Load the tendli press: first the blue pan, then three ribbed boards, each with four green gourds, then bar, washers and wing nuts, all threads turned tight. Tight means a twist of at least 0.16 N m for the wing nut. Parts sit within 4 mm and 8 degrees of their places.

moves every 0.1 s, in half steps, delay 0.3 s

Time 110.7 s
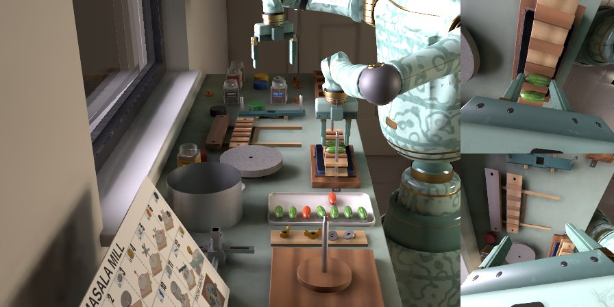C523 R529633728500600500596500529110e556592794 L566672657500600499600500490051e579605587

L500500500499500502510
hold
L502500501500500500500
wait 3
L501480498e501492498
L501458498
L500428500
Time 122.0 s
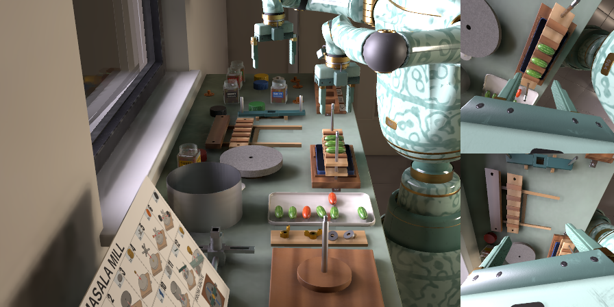C523 R529633728500600500596500529110e556592794 L565647655499600500599501512061e581585581

L487500390501438498500
L485500389500438500500
L487504390498436499500
L485510394498434499500
L487528401500432500500
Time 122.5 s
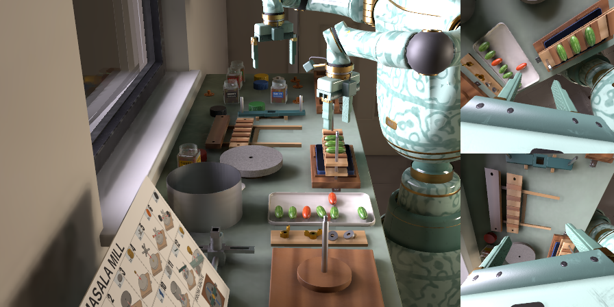C523 R529633728500600500596500529110e556592794 L561646623500600500572500569061e600582561

L487548411500438500500
L490572432500460500500
L495590453
L497602475
L497600490
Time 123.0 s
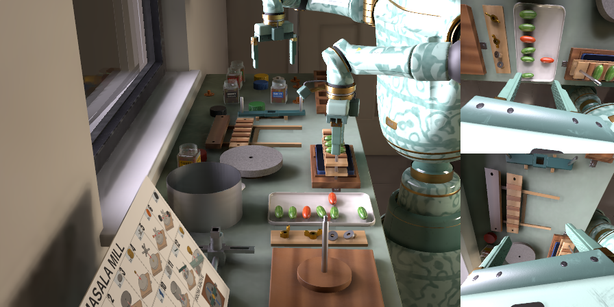C523 R529633728500600500596500529110e556592794 L558651596500600500521500598061e615585552

L500580500
L500556504
L500528504
hold
hold
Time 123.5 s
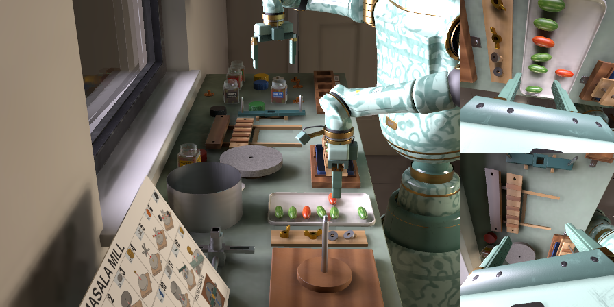C523 R529633728500600500596500529110e556592794 L557674589500600500514500599061e615597551

hold
hold
L500516500
L500532500
L500540500
L497540501500500500500
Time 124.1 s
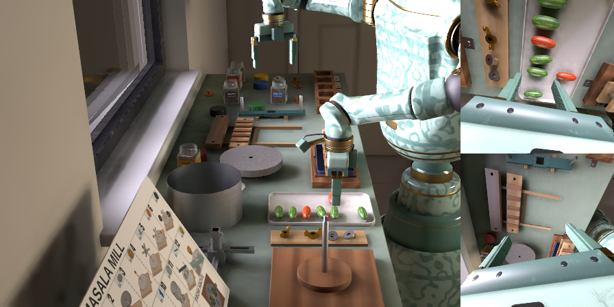C523 R529633728500600500596500529110e556592794 L557679590500600500515500599061e615599552

L500534500
L502524501
hold
L500502500
hold
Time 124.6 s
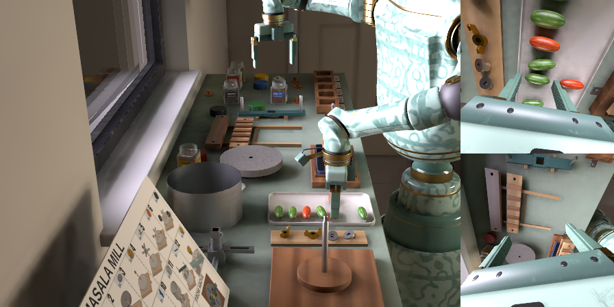C523 R529633728500600500596500529110e556592794 L557688590500600500515500599061e613604553

L500500500500500500497
hold
L502500501500500500497
hold
L502498501500500500497
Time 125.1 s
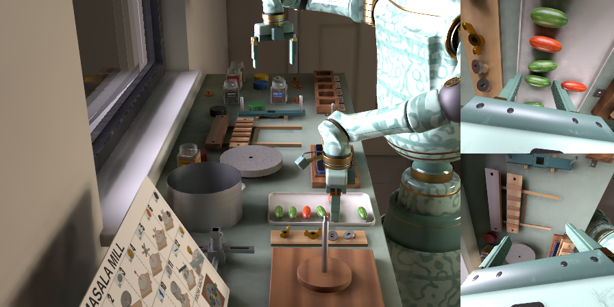C523 R529633728500600500596500529110e556592794 L557690589500600500515500599058e613605554

hold
L500498500500500500497
hold
hold
hold
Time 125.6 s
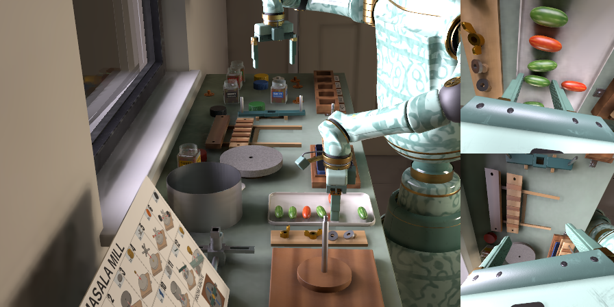C523 R529633728500600500596500529110e556592794 L557690590500600500515500599053e613605553

L502500501500500500497
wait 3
L500480500
L500456500
L500424500
L502400501
L501386503
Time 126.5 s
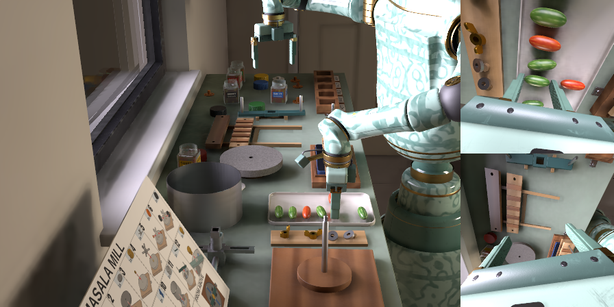C523 R529633728500600500596500529110e556592794 L557689590500600500515500599051e613604553

L502386505
L504388519
L507394537501504498500
L510414564498528499500
L513438589498552499500
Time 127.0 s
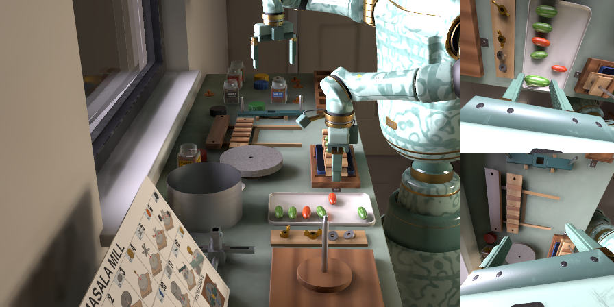C523 R529633728500600500596500529110e556592794 L557661590500600500515500599051e616593551

L515462605500562500500
L515482611500562500500
L516494613500560500500
L516498613500558500500
L516500613501556498500
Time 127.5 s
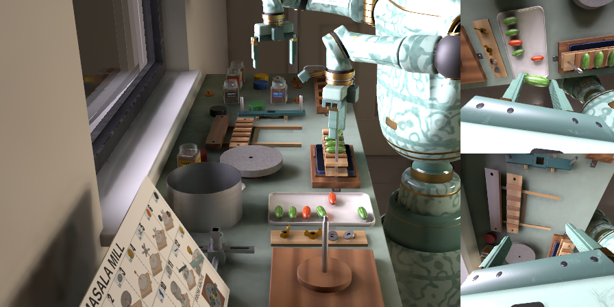C523 R529633728500600500596500529110e556592794 L560644611500600500549500587051e609583555

L516500613500556500500
L516500613500556500500
L516500613502556501500
L516502613502558501500
L515510611502560501500
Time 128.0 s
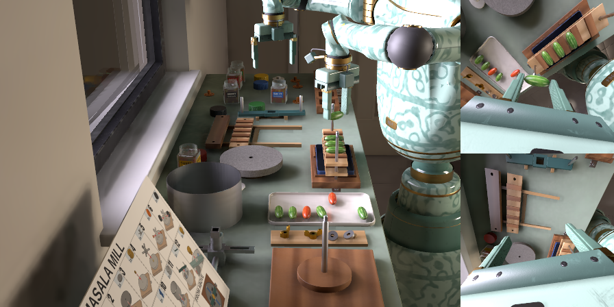C523 R529633728500600500596500529110e556592794 L563644638500600499583501555051e590581571

L513530606502560501500
L511552594502556501500e463564584
L509576570500534500500e477578566
L505590547500512500500
L502580522502502501500
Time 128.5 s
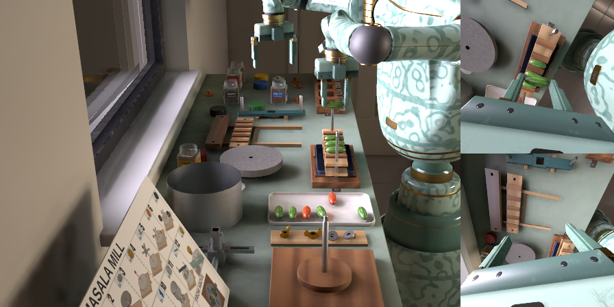C523 R529633728500600500596500529110e556592794 L567647667500600499600500505051e574585595

L502560507
L500532500
hold
hold
hold
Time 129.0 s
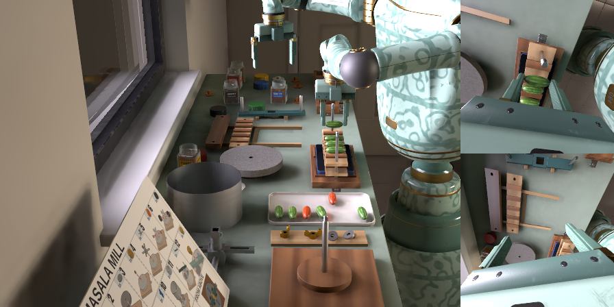C523 R529633728500600500596500529110e556591794 L568666678500600499599500489051e571602606

L500514500
L500528500
L500530500
L500522500500498500500
L500512500
hold
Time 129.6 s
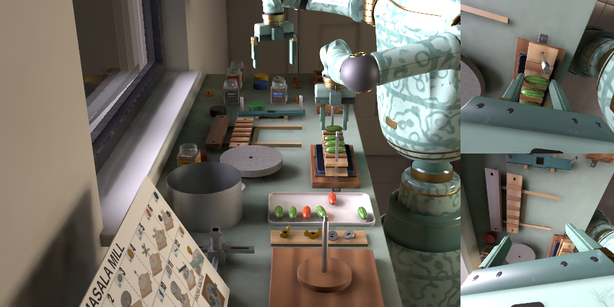C523 R529633728500600500596500529110e556591794 L568670678500600500599500489051e572605606

L500502500
hold
L500502500500500500510
hold
hold
hold
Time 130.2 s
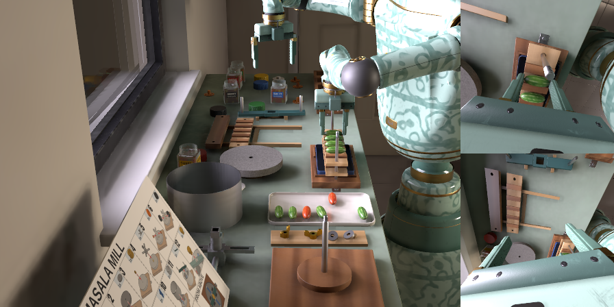C523 R529633728500600500596500529110e556591794 L568673678500600500600500490051e572607606

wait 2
R487514506502506501461 L502482501
R472532513504514500500 L501460498
R450554519508522501500 L502432490
R435570524510530502500 L503416475e499440474
R427580528511534500500 L503420448498496499500e509442450
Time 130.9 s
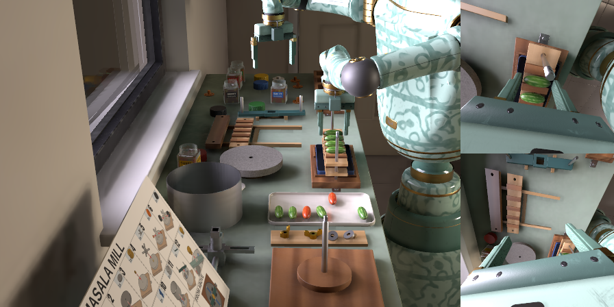C523 R529633728500600500596500529110e556592794 L568673678500600500600500490061e572607606

R425584529513534501500 L504436422498490499500
R430586526512532502500 L504456405500486500500
R440586522509528504500 L505468397500486500500
R465572514506518502500 L507474393499486497500
R487554506 L507476393499486497500
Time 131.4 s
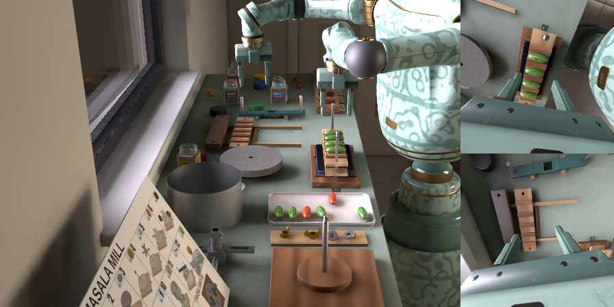C523 R513650734501600508600498505071e552599789 L568655671500600499600500492061e573593596

R497530501 L507476393498488499500e572490408
L506476391498488499500e579494413
L505476393500486500500
L505476393500486500500
L507476393498486499500
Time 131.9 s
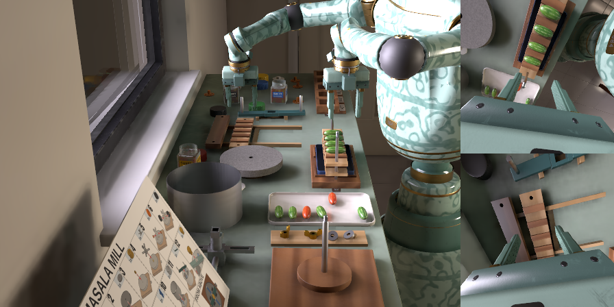C523 R503669738503599514599499489071e550606784 L570646642500600500600500506061e589587571

L507476393498486499500
L505476393498486499500
L505476393498488499500
L504476394498488499500
L505476399498488499500
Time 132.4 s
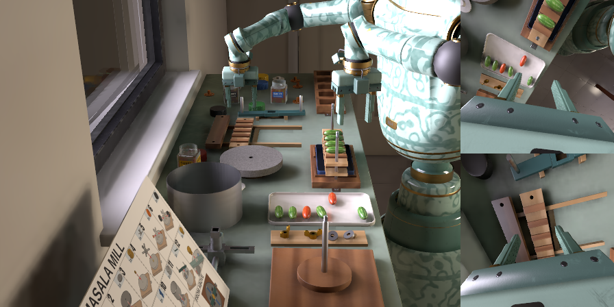C523 R503669738502599513599499489071e550606784 L571640614500600501598500518061e612585553

L505482420498490499500
L504488446500492500500
L502494473
L500498489
L501500498
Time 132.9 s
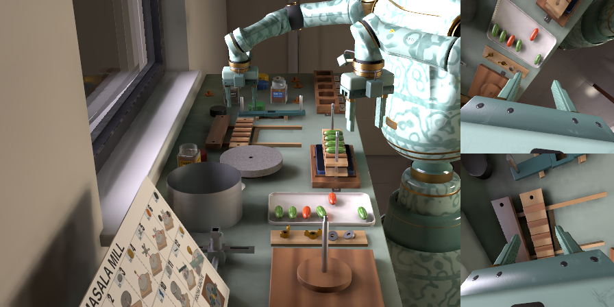C523 R503669738502599513599499489071e550606784 L572634589500600500596500528061e631586546

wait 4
R502498501
hold
hold
hold
R502516501502500501500
R502536501
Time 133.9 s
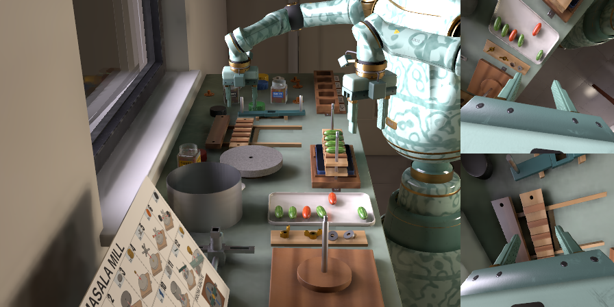C523 R503669738502599513599499489071e550606784 L572633585500600500596500529061e633586546

R501558503504498501500
R501570503
R501566503
R501552503
R502540501
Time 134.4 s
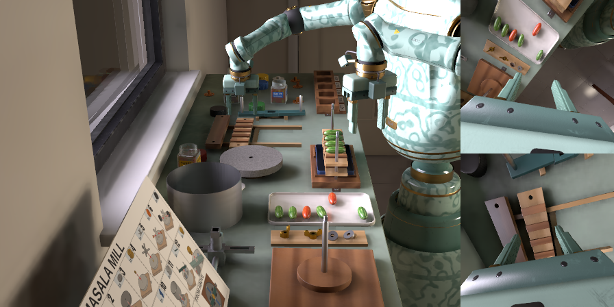C523 R503676739502599515599500489071e550609783 L572633585500600500596500529061e633586546

R502530501
R500516500
hold
hold
R500498500501500503460
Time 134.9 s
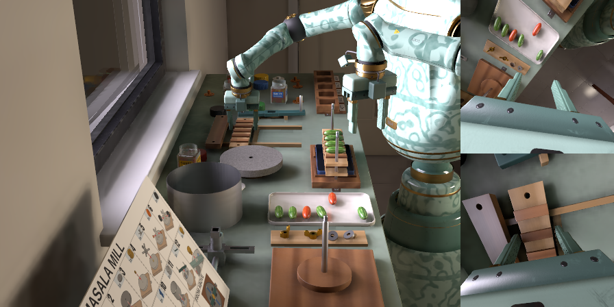C523 R503690739501599515599500490071e550616781 L572633585500600500596500529061e633586546

R500498500501500503460
R502500501500500500460
R502500501500500500490
R502500501500500500490
R502500501500500500490
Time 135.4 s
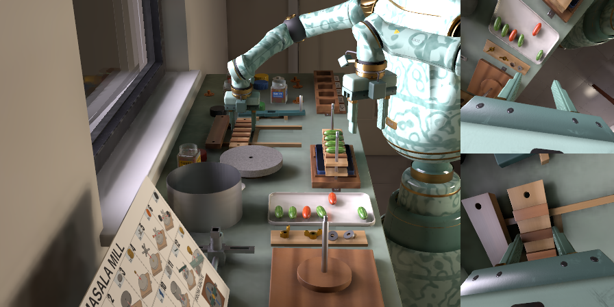C523 R503690739500599516599501490058e550616781 L572633585500600500596500529061e633586546

hold
hold
R500480500
R500454500
R500422500
R502398501
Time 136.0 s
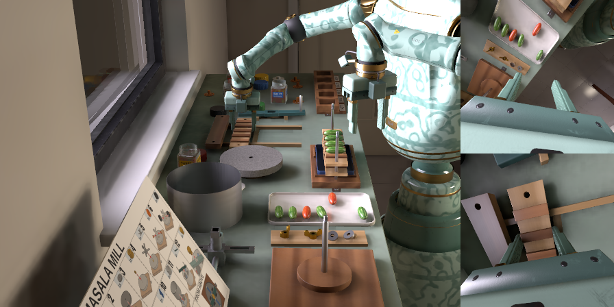C523 R504690739500599516599501490058e550616781 L572633585500600500596500529061e633586546

R503386497
R507384494
R518388481
R532396467499500497500
R552418447
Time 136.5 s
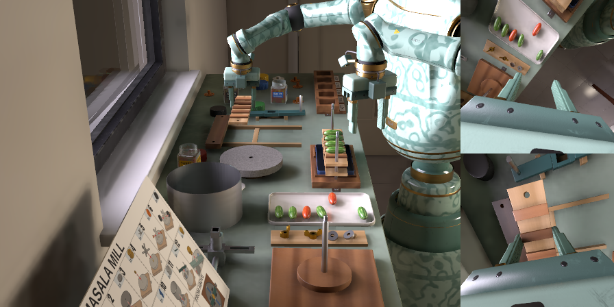C523 R504667738500599516599502490058e550607785 L572633585500600500596500529061e633586546

R567442432500498496500
R578468421
R582486416500500496500
R584496415500500496500
R585498413498500495500
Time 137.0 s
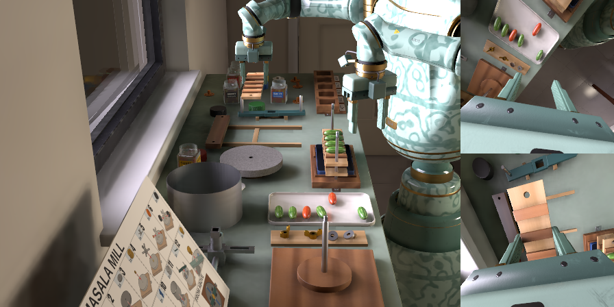C523 R515646727501599516600501490058e547596783 L572633585500600500596500529061e633586546

R584500415
R584500415498500495500
R584500415
R585498413
R585498413499498497500
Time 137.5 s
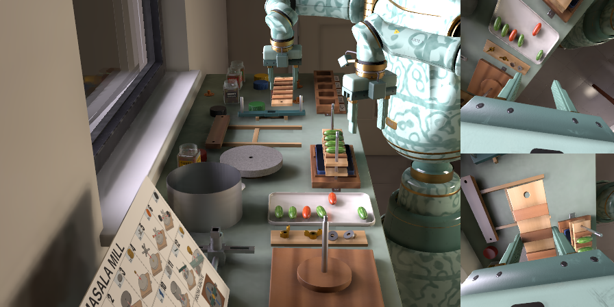C523 R534645707503599515600498490058e540591770 L572633585500600500596500529061e633586546

R584502415498498495500e484500397
R584508417e490508398
R578514421498500495500e498512400
R559522441e502518423
R538526463
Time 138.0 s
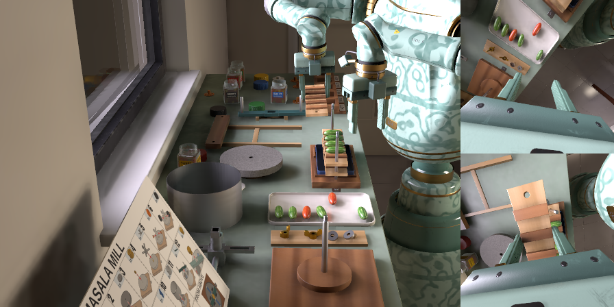C523 R558646683506599515600495491058e534588746 L572633585500600500596500529061e633586546

R517518483
hold
R503500499
hold
R500500500
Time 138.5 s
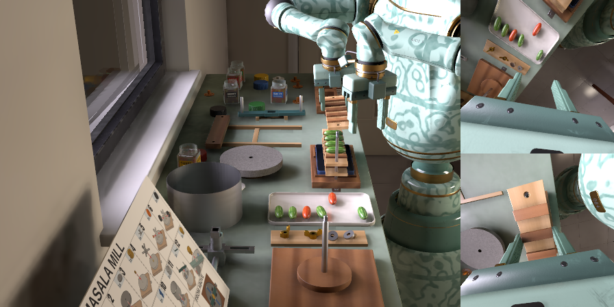C523 R568650672507599514599494491058e534591729 L572633585500600500596500529061e633586546

R499502504497500501500
R497504507
R497510507497500501500
R498516506
R499518504
R499516502
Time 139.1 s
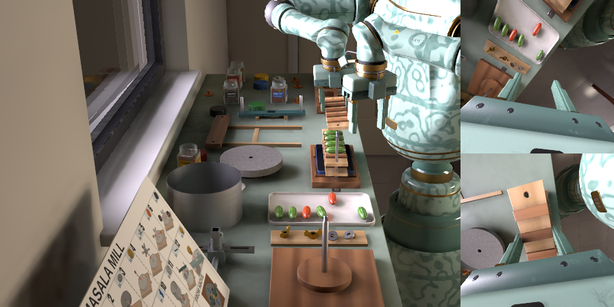C523 R568651672507599513599494491058e533592730 L572633585500600500596500529061e633586546

hold
hold
hold
R500504500
R500510500
